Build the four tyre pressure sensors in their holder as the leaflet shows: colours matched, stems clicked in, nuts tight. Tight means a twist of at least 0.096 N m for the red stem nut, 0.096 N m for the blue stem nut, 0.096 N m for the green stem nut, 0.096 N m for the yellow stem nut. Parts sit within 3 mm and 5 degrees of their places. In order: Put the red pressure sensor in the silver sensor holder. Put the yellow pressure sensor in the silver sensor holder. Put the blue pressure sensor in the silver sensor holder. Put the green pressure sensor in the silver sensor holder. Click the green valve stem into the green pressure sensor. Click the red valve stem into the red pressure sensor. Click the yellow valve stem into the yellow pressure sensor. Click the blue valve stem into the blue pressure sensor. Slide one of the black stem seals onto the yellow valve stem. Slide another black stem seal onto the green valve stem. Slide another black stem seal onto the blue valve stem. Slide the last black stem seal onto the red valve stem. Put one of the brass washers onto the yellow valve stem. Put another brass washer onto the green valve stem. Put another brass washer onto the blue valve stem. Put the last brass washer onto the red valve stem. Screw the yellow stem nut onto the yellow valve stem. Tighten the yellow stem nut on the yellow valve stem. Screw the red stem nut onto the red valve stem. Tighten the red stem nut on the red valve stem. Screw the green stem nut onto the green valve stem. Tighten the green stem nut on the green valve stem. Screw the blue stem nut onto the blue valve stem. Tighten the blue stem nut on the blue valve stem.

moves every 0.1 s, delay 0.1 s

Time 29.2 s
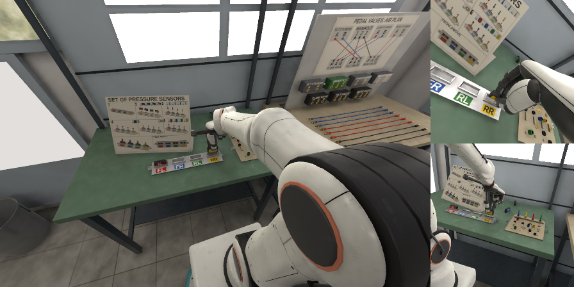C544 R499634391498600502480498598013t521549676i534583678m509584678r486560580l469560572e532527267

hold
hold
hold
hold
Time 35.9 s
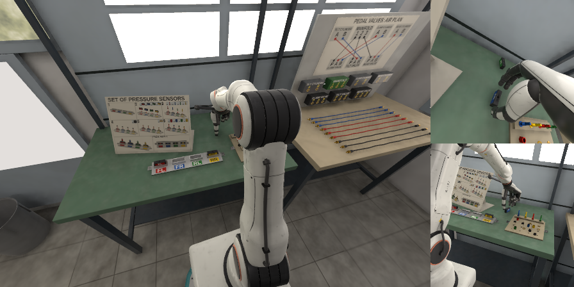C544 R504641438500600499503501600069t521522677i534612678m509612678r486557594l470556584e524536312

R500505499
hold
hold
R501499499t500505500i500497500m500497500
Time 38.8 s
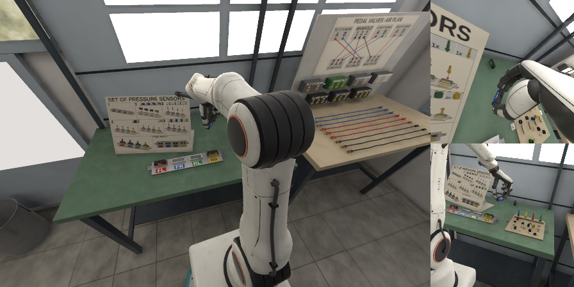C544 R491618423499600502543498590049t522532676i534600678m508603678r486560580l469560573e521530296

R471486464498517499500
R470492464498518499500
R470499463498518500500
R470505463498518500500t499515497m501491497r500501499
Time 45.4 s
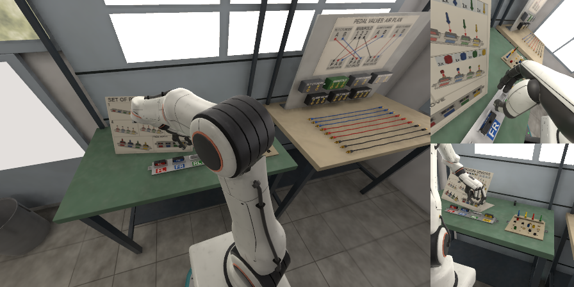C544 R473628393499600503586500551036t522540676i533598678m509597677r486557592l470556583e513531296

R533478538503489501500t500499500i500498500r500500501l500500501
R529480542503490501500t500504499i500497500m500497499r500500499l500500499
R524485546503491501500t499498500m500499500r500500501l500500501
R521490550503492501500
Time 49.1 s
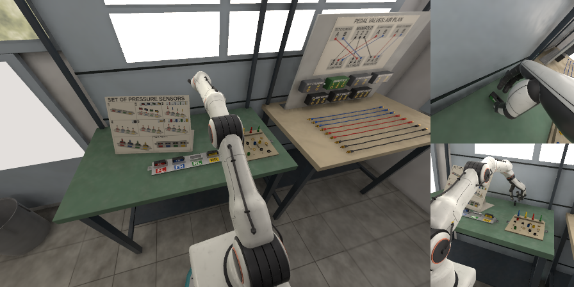C544 R497639482489599511572500570038t521537676i533596678m509596678r486557594l470556585e511574348

R500511498
hold
R501500499
R501499499
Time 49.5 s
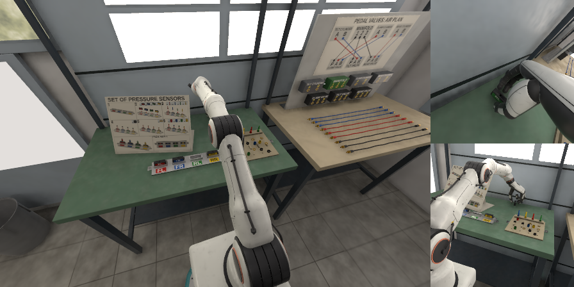C544 R497644482489599511572500570038t521537676i533596678m509596678r486557594l470556585e511574348

Rt500504500i500497500m500496500
hold
Ri500497500m500495500
Rt500503500i500497500m500495500
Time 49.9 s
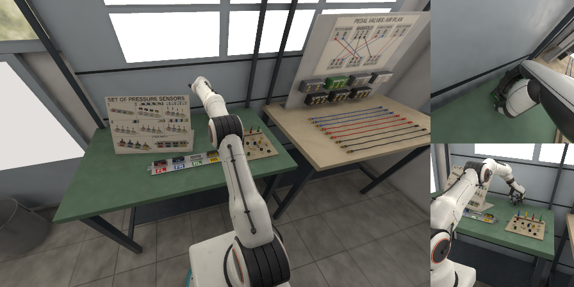C544 R497644482489599511572500570031t521541676i533593678m509592678r486557594l470556585e511574348

Ri500497500
Rt500503500i500497500m500495500
Rt500503500i500496500m500495500
Rm500495500
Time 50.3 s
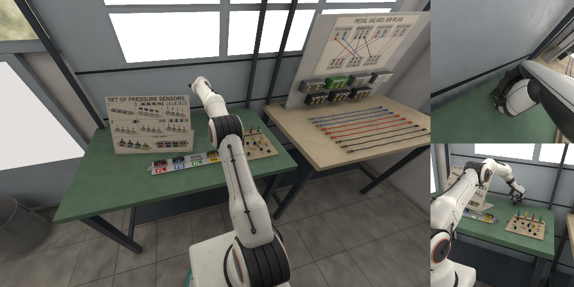C544 R497644482489599511572500570023t521544676i533590678m509586678r486557594l470556585e511574348

Rt500503500i500496500m500495500
Rt500503500i500496500m500495500
Rt500503500i500496500m500495500
Rt500499500i500501500m500495500
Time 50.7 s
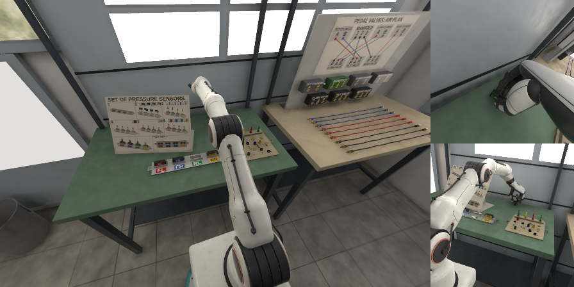C544 R497644482489599511572500570016t521546676i533586678m509581678r486557594l470556585e511574348

Rt500504499i500499500m500498499r500500499l500500499
Rt501511497i499496498m500497497r500500496l500500496
Rt501516496i499493498m500496497l501500496
Rm500494497r500500496l501501496
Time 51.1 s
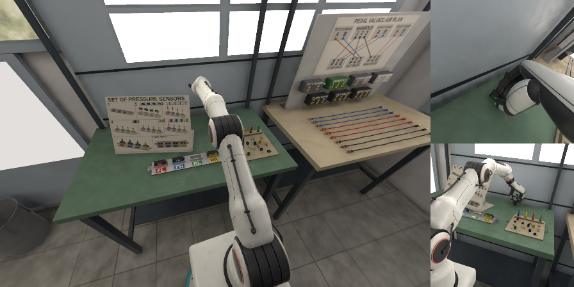C544 R497644482489599511572500569014t521547676i533585677m509581678r486557591l470556582e511574348

Rm499493497r500500496l501501496
Rm499492497r500500496
Rr500501496l500501497
Rr500501496l500501497
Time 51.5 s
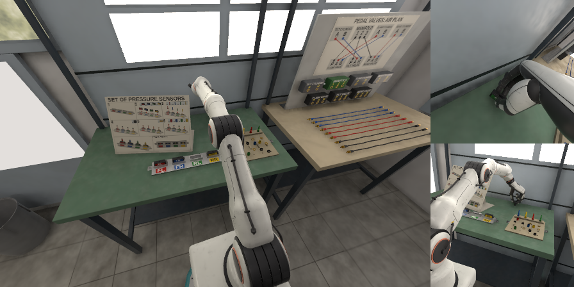C544 R497644482489599511572500570014t521548676i533585678m509581678r486557586l470557578e511574348

hold
R500494499500499500500i499494498r499501496l500501497
R500485499500498500500
R501475492501495500500
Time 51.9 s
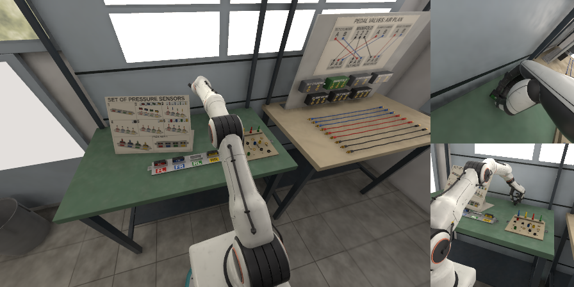C544 R497641482489599511571500571014t521548676i533585678m509581678r486558582l469558574e511573348

R501468481501490500500r500502498l500501498
R500466470500487500500
R499469461500486500500
R498476456500485501500t502513496r499502499
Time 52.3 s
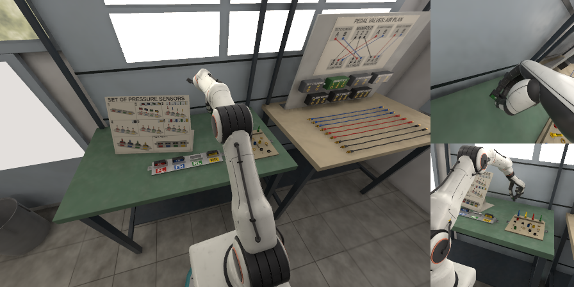C544 R496628470487599510557499582014t521548676i533585678m509581678r486560580l469559572e515553334

R497480452500484501500
R497484449500483500500
R496488447499483500500
R495492446499484501500
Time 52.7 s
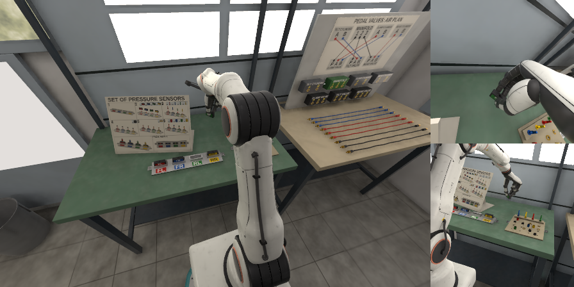C544 R495621448486599508535498594014t521548676i533585678m509581678r485561579l469559572e521537313

R495495447499483501500
R494498447499483501500
R493501447498483501500
R492504447498483501500
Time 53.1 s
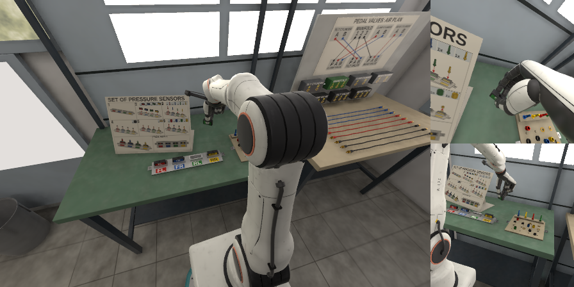C544 R492621425484599504510497599014t521548676i533585678m509581678r485561579l469559572e526529293

R491507448499482501500
R490510448499482501500
R488512450498482501500
R485515453498482501500
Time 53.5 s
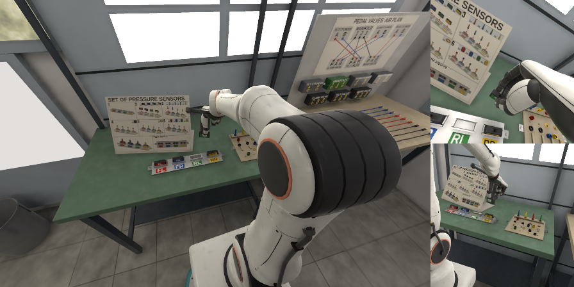C544 R487625402483599500483497599014t521548676i533585678m509581678r485561579l469559572e530527277

R483517457498483501500
R482517463498485501500
R482514475499488501500
R485510486499492501500
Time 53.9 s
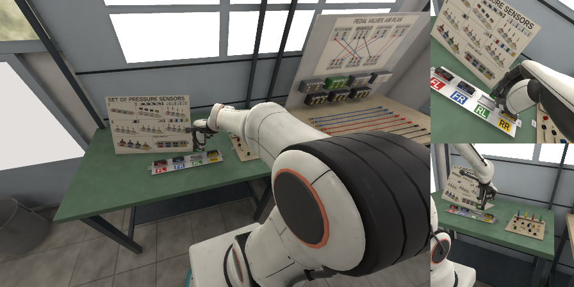C544 R480632387484599497462497593014t521548676i533585678m509581678r485561579l469559572e532527270

R492505495498496501500
hold
R500499500
hold
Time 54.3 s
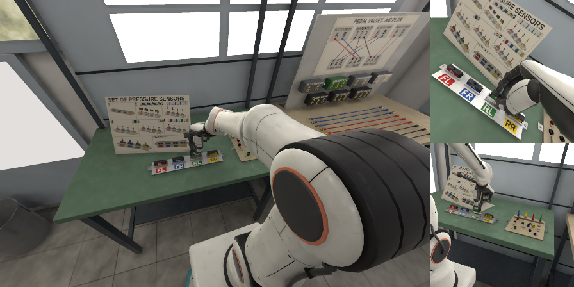C544 R478634385484598495459498591014t521548676i533585678m509581678r485561579l469559572e531527271

hold
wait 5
R500500500
R500500501
hold
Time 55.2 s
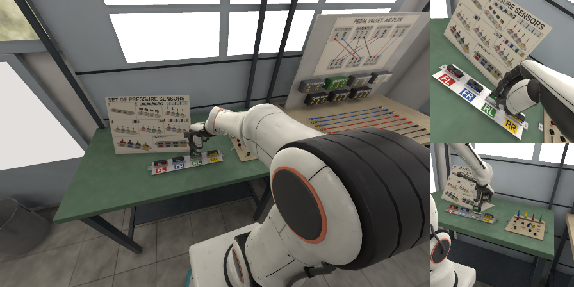C544 R477634385483598494459498591014t521548676i533585678m509581678r485561579l469559572e531527272

hold
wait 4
R500505499501500499500
R499509498502500498500
R499511498501500498500
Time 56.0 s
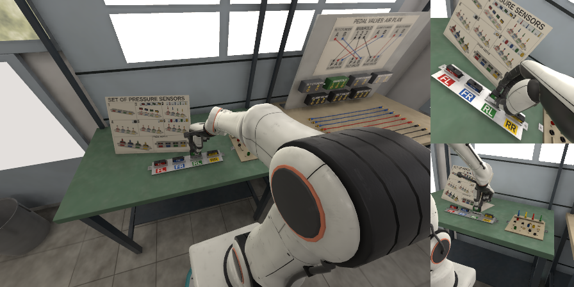C544 R477635385484599495459498591014t521548676i533585678m509581678r485561579l469559572e531527272

R500510499
R501511500
R501510500
hold
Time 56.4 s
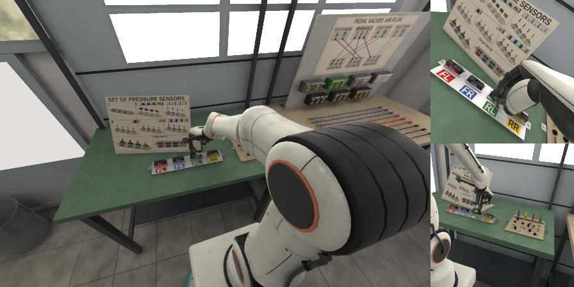C544 R477640385486599496459498591014t521547676i533584677m509580678r485561579l469559572e530527274

Ri500496499m500492496
R499502499
hold
R499501499
R499495498
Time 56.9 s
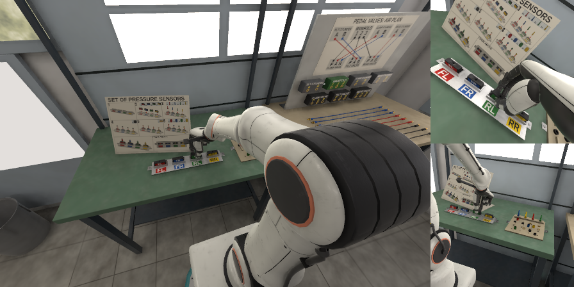C544 R478640385486599496459498591014t521547676i534584677m509580678r485561579l469559572e530527275

R498488498
R499483499
R501482500
R501489500
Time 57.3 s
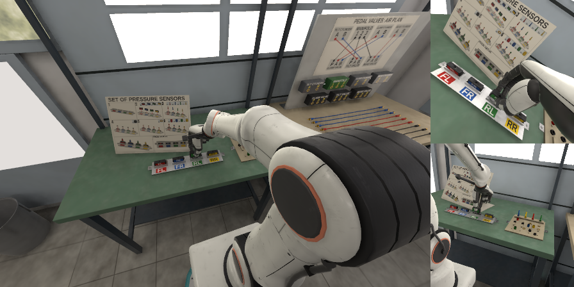C544 R477634385486599496459498591014t522547676i534585678m510580678r485561579l469559572e531527271

hold
hold
hold
hold
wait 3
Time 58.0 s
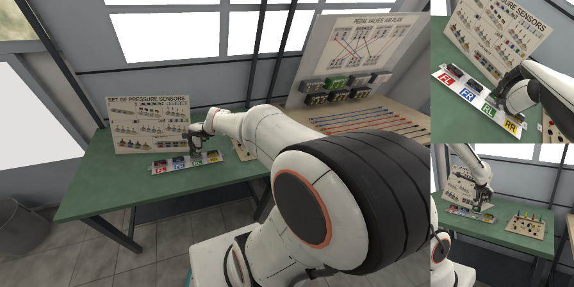C544 R477634385486599496459498591014t522547676i534585678m510580678r485561579l469559572e531527271

hold
R500501500500500497500
R499503500500500495500
R498506500500500494500
R499508500501500494500
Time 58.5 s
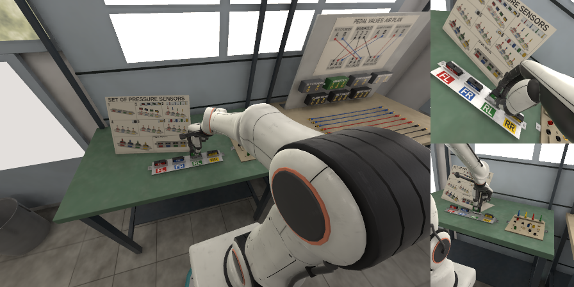C544 R477635385492600496459501591014t522547676i534585678m510580678r485561579l469559572e531527272

R499509500501500496500
R500510499
R501510499
R501509499
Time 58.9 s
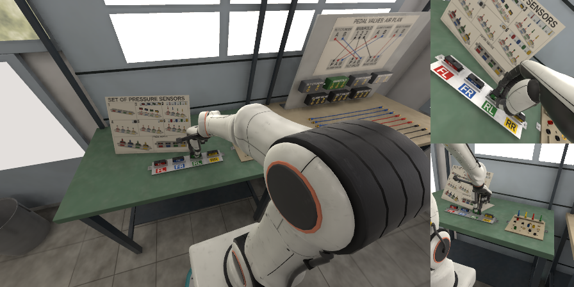C544 R477640385496600496459502591014t522547676i534585678m510580678r485561579l469559572e530527275

R500506500
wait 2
Rt501511497i499497499m499494497
Rt500504499i500499500m500498499
Rt500499500i500501500m500501500
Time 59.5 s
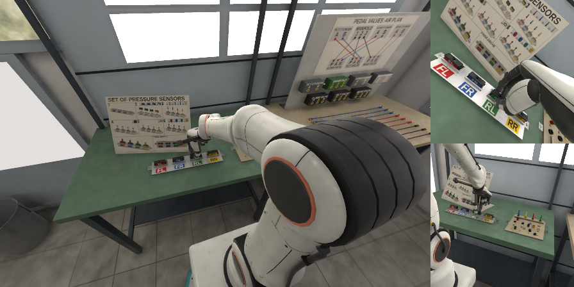C544 R477641385495600497459501591014t522547676i534585678m509580677r485561579l469559572e530527275

Rt500499500i500501500m500501500
Rt500498500i500502500m500502500
Rt500498500i500503500m500502500
Rt500498500m500502500
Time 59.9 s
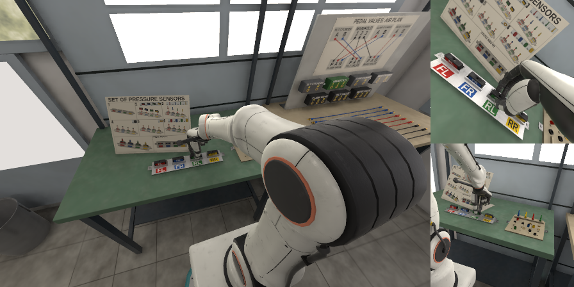C544 R477641385495600497459501591018t521545676i534587678m509582678r485561579l469559572e530527275

Ri500501500m500503500r500499502l500499502
Rt500501500m500506500
Rt500501500i500501500r500497508l501497507
Rr500498506l501498504
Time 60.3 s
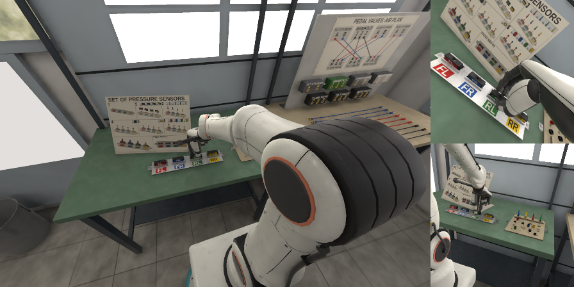C544 R477641385495600497459501591023t521544676i534588678m509587678r486560581l468558574e530527275

Rt500499500l501498508
Rr500500503
R501498499r500500503l501499506
R501489499r500500503l501500503
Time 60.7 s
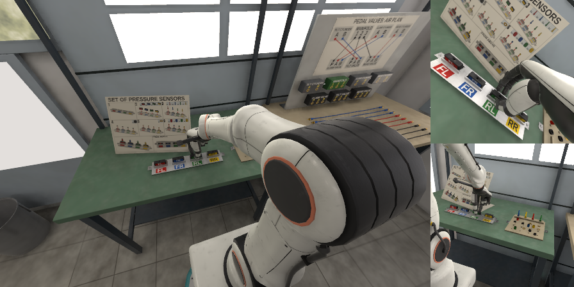C544 R477641385495600497459501591024t521544676i534589678m509589678r486558588l469556582e530527275

R502479500r500500503
R510470505501500499500r500500503
R520468511501501498500
R531478517501502498500r500499502
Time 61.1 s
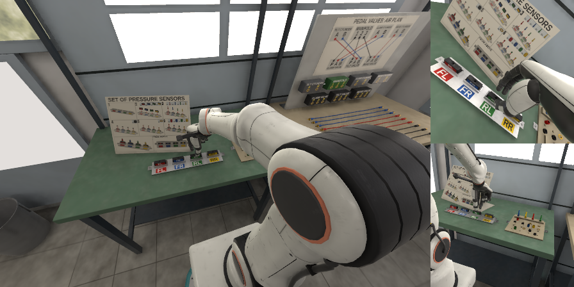C544 R480632387496600498459501591025t521543676i534589678m509589678r486558592l470556584e532527270

R537491521501502497500
R533498518501501497500
R524500513501501498500
R513500507
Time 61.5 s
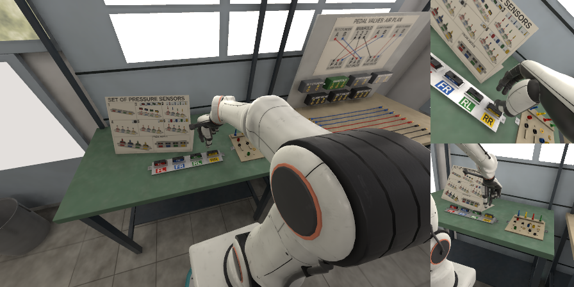C544 R493628394499600499461500592025t521543676i534589678m509589678r486557594l470556584e531527272

hold
hold
hold
Rt500498501i500503501m499499500
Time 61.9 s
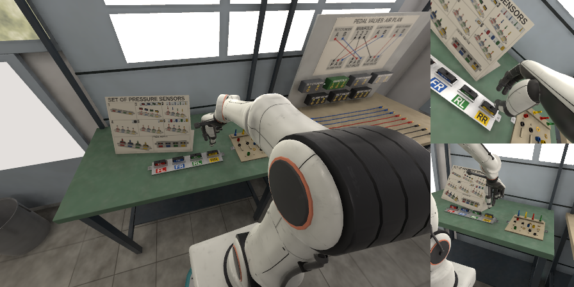C544 R495628396500600500462500592025t521543676i534589678m509589678r486557594l470556584e531527273

Rt499486503i498517504m498491495
Rt499467504i495534504m498474467
Rt500451499i491547499m499475444
Rt502460497i493539496m501484444
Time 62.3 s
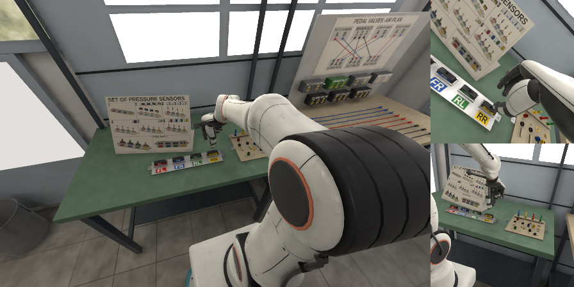C544 R495628396500600500462500592050t520521680i531615682m507569657r486557594l470556584e531527273

Rt501472495i492525494m502498463
Rm501500483
hold
Rm500500497
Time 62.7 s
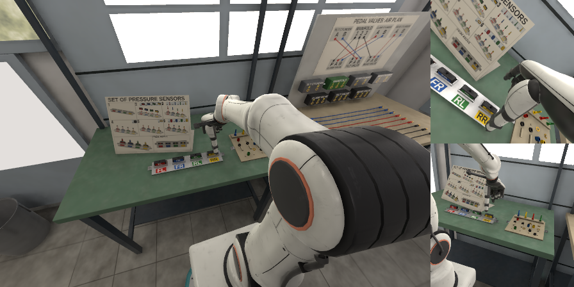C544 R495628396500600500462500592099t521485675i522648676m509561607r486557594l470556584e531527273

hold
hold
R509497504t500502501i500491502
R518495510500501500500t500507501i500485502
R529493516500502500500t500511501i500483501
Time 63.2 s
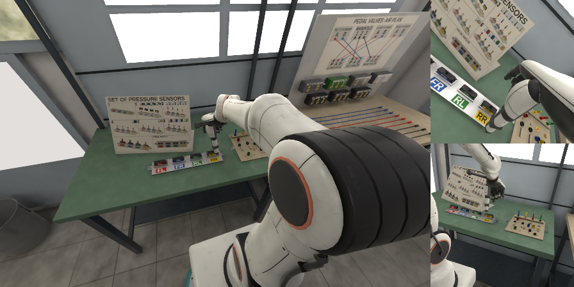C544 R498627397500600500462500593096t521485675i521643677m509562605r486557594l470556584e531527274

R538493521500502500500t500514501i500487500
R543494524500502500500i500488500
R545496525500502500500i500487500
R546498525501503499500t500503498i500487500
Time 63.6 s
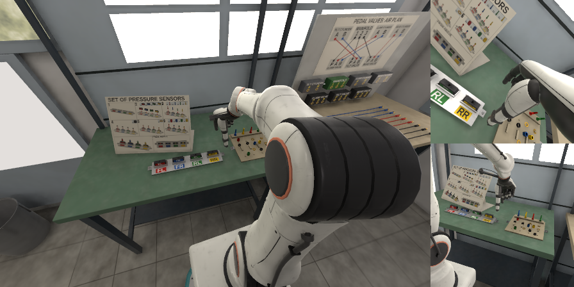C544 R514625407499600499465500594071t522501678i521624678m509562605r486557594l470556584e531527282

R546500525501503499500t500508499i500488493
R546502525501503499500t500511500i501488486
R546504525501503499500t500512500i502488480
R545506525t500512500i502489486
